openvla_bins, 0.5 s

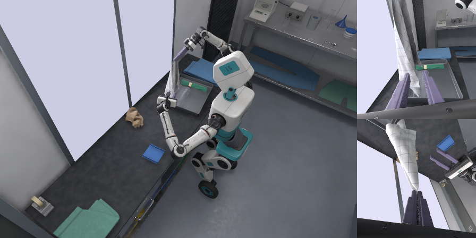R -19 -425 1782, -70 67 23, 20 50 -84, 2. L -47 -189 1836, 22 -49 85, 97 23 -12, 33. Base. Camera 1639, 6 -62 -78

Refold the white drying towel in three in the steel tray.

120 119 134 128 141 145 5 129 122 142 132 130 129 60 128 128 128
